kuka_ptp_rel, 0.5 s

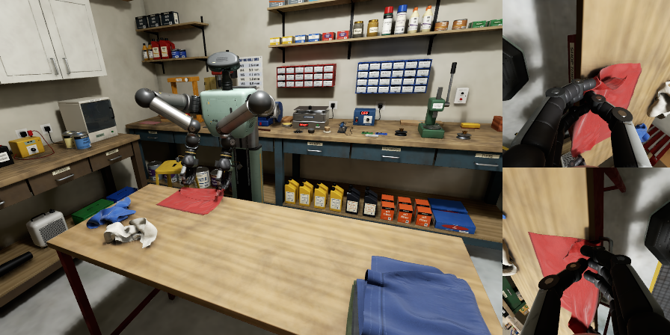R joints 108 13 -125 135 -69 -33 28, 428 -93 881, 47 0 -88, -88 -1 -47, 0, tips 0 -6 145, 23 1 145, 0 8 148, -23 1 146. L joints 105 24 -123 139 -72 -36 22, 427 129 884, 47 -1 -88, 88 0 47, 0, tips 0 6 146, 23 5 144, 0 -11 149, -23 1 145. Torso joints 717. Base. Camera 1435 801 1463, -83 -41 -37, -42 91 -5

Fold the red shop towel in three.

R: PTP_REL {A1 -0.07, A2 -0.82, A3 -0.07, A4 0.67, A5 -0.66, A6 -0.95, A7 1.84}
R: GRIP(18.1)
R: SET_thumb({thumb_x 0.0, thumb_y -16.8, thumb_z 1.0})
R: SET_index({index_x 0.0, index_y 15.2, index_z 1.3})
R: SET_middle({middle_x 0.0, middle_y 15.9, middle_z 1.3})
R: SET_ring({ring_x 0.0, ring_y 14.2, ring_z 1.0})
